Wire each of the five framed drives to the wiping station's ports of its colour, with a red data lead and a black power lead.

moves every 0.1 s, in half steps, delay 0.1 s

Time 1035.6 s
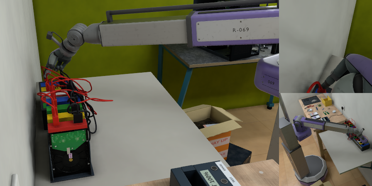C526 R412627540452583470467514593000t515539623i516559622m506533574r492529567l483531560e472580522

R504506498494510501500t501511497
R504506498
R502504499
R502504499t502511496i501494499
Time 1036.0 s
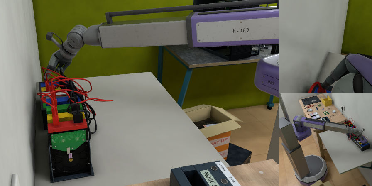C526 R413629540449581471474518595000t515540623i516559622m506533574r492529567l483531559e472581521

Rt502513495i501493498m500499499r500500498
R501504497t502514495i501491498m500499498r500500497l501500500
Rt502515494i502489497m501499497l501500499
Rt502516494i502488497m501499497r500500497
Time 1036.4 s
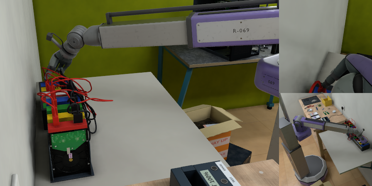C526 R413629540449581471474518595000t515541623i516560622m506533574r492529567l483531559e472582521

R500502500t502517493i502486496r500500497l500500499
Rm500500497
hold
Rt502518493
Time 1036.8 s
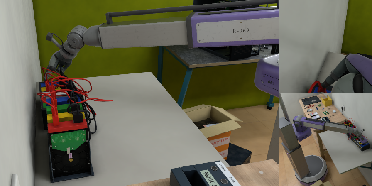C526 R413629540449581471474518595000t515541623i517559622m507533572r492529564l483531557e472582522

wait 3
R500502500
hold
R498502501
hold
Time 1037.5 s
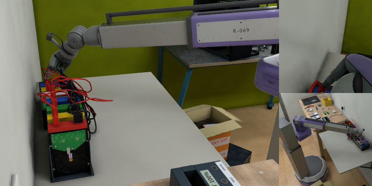C526 R413629540449581471473518595000t515540623i517559622m507533571r492529564l483531557e472582522

hold
hold
R502502499
R501502497
R501502497
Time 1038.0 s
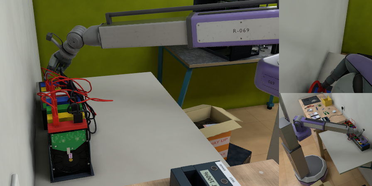C526 R412629540449581471474518595000t515540623i517559622m507533571r492529564l483531557e472582522

R501502497
R503502496
hold
hold
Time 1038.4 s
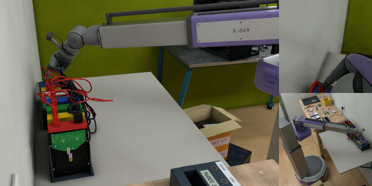C526 R413629540449581471474518595000t515540623i517559622m507533571r492529564l483531557e472582522

R501502497
hold
hold
hold
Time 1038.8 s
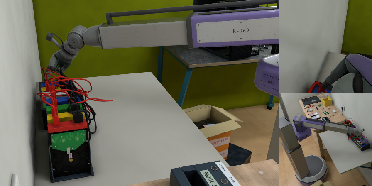C526 R413629540449581471473518595000t515540623i517559622m507533571r492529564l483531557e472582521

hold
hold
R500502500
R498502501
R499502503
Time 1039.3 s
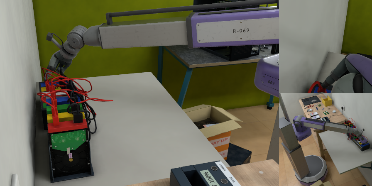C526 R413629540449581471473518595000t515540623i517559622m507533571r492529564l483531557e472582521

hold
hold
R500502500
R499502503
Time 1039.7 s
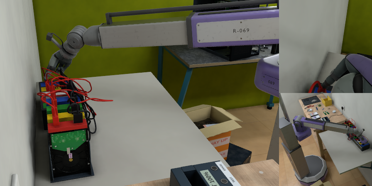C526 R413629540449581471474518595000t515540623i517559622m507533571r492529564l483531557e472582522

hold
hold
hold
hold
R500500500
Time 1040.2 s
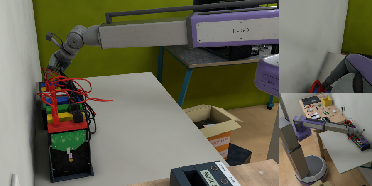C526 R412629541449581471474518595000t515540623i517559622m507533571r492529564l483531557e472582522

hold
R500498500
hold
hold
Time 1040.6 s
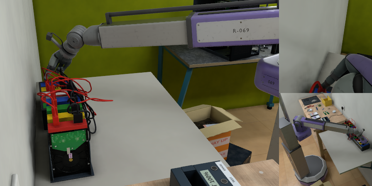C526 R412629541449581471474518595000t514540623i517559622m507533571r492529564l483531557e472582522

R500498500t502514495i501491498
Rt501511496i500495498m500499500
R500500500m500499502r499501500l501500503
Rm500500503r499501501
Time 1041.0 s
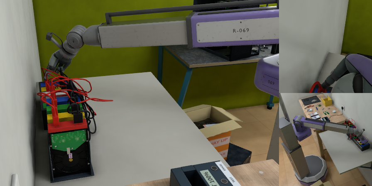C526 R412629541449581471474518595000t514540623i516559622m507533571r492529564l483531557e472581522

R500502500r499501502l501501504
Rt502512495i501493498m500500502
Rt502514495i501491498m500499500r500500498l501500501
Rt502515494i502489497m500499499l501500499
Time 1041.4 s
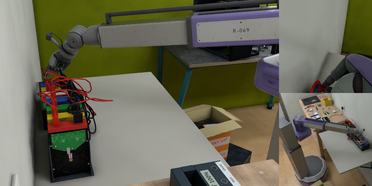C526 R412629541449581471474518595000t515541623i516560622m507533573r492530567l483531559e472582522

R502502499t502515494i502487497m500499498r500499496
Rt502517493i502486496
Ri502485496
hold
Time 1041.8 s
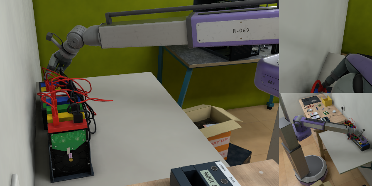C526 R412629541449581471473518595000t515541623i516560622m507533572r492529565l483531557e472582522

Rm500500498
R501496497l501500500
R501494497497500499500
R502492495495498498500
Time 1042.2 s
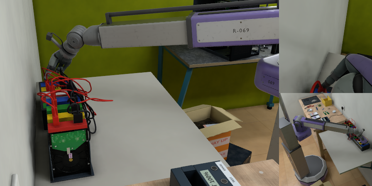C526 R412629541449581471474518595000t514541623i516559622m507533571r492529564l483531557e472582522

R502494495492498497500t502514495i501491498
R504494494490498498500t502510497i501494499m500499500l500500501
R505496496490498498500m500500502r499501500l500500503
Rt502511496m500500503r499501501
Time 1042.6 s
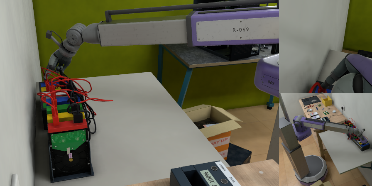C526 R412628540451580465473524593000t514540623i516559622m507533571r492529564l483531557e472580523

Rr500501501l501500503
hold
hold
hold
R500500500495502498500
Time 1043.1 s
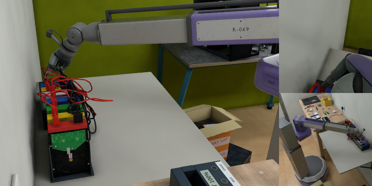C526 R413628540451579464472525593000t514540623i516559622m506533573r492530566l483531559e472580524

R501504502492502497500m500500503r499500500l501500502
R502504504489502496500
R501502502492502497500
R500500500
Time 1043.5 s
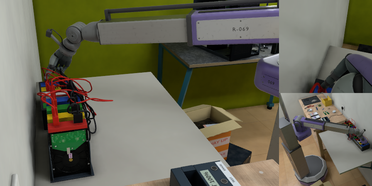C526 R413629540452578460474531592000t514540623i516559622m506533573r492530567l483530559e471579526

R500500500
hold
R501500502
R501500502
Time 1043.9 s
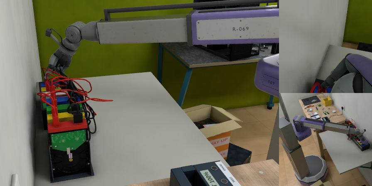C526 R413629540453578460475532591000t514540623i516559622m506533573r492530567l483530560e470579527

R501500502t502512496m500500502
R501500502t502513495i501492498m500499501r500500498l501501501
Rt502514494i501491497m501499499r500500497l501501499
R498500501t502516494i502489497m501499498r500500496
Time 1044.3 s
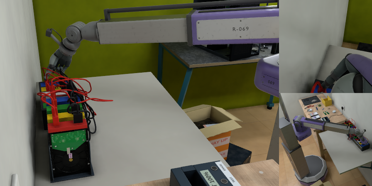C526 R413629541453578460475532591000t515540623i516559622m506533573r492530567l483531560e470579527

R500500500t501514495i501490498l500500498
Rt501510496i501493498l501500500
R502500499m500500501r500500499l501500502
Rt501512496i501491498l501500502
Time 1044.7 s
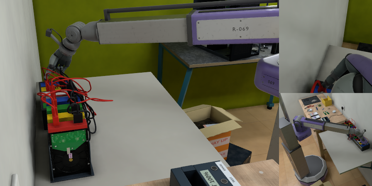C526 R412629541452578460475532591000t515541623i516560622m507533572r492530565l483531557e470580528

Rt501513495i501489497m500500499l501500501
Rt501514495i502487497r499500498l501500500
Rt501516493i502486496m500499498
Rt502517493i503485496l501500499
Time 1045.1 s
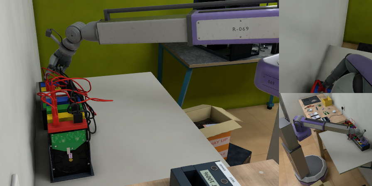C526 R412629541452578460475532591000t515541623i516560622m507533572r492530565l483531558e470580528

R501500497501500502500i502486496
R501500497505500502500
R502500495508500503500
R501500493511500504500
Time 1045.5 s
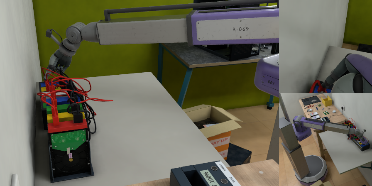C526 R412629541452579461474530592000t515541623i516559622m507533572r492529564l483531557e470580527

R501502493511500504500
R501502493510498502500
R502502495508498503500
R502502495508498503500
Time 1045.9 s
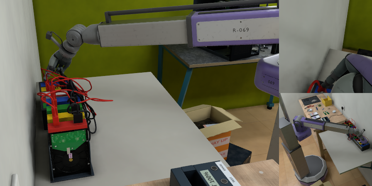C526 R412629540451580466473523593000t515541623i516559622m507533572r492529564l483531557e471581524

R503504496
R503504496504500505500
R503504496
hold
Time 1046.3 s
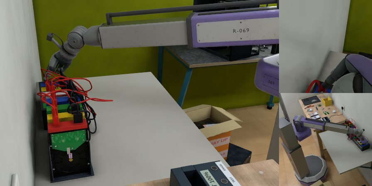C526 R412630540449580469472519594000t515541623i516559622m507533572r492529564l483531556e472582522

hold
hold
R501502497
R501502497499500503500
R503500496498500505500
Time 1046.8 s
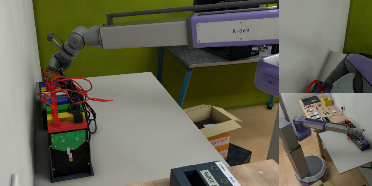C526 R412629540449580469472518594000t515541623i516559622m507533572r492529564l483531556e473582522

R504502498497500508500
R504502500497500508500
R504504500499500507500
R504504498499500507500
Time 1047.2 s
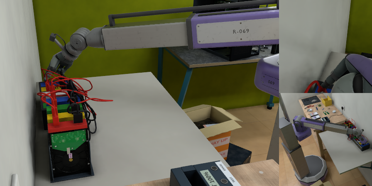C526 R413629540445577468470518594000t515541623i516559622m507533572r492529564l483531556e475583523

R504504498501500506500
R504504498502500504500
R504504498504500498500
R504504498505502496500
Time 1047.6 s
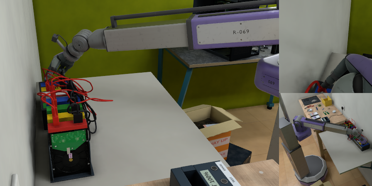C526 R413629539443576468470517594000t515541623i516559622m507533572r492529564l483531556e476585522

R504504498506502493500
R502504499505500491500
R501504497504500494500
hold
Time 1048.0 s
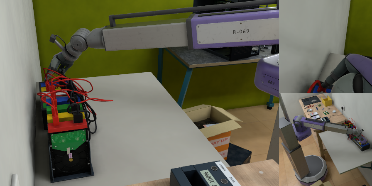C526 R413630540447580471471515594000t516541623i516559622m507533572r492530564l483531556e475584521

hold
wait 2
R502502499498500501500
R502502499499500503500
R504502498498500505500
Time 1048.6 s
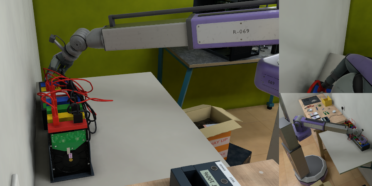C526 R414630540447580471471515594000t516541623i516559622m507533572r492530564l483531556e475583521

R504500498497500508500
R504502498495500509500
R502502499496500511500
hold
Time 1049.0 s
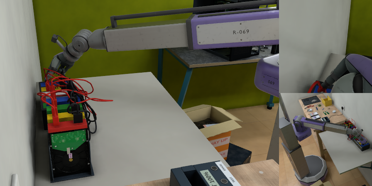C526 R414629539443577470470515594000t515541623i516559622m507533572r492529564l483531556e477585522

R502504499
R502506499
hold
hold
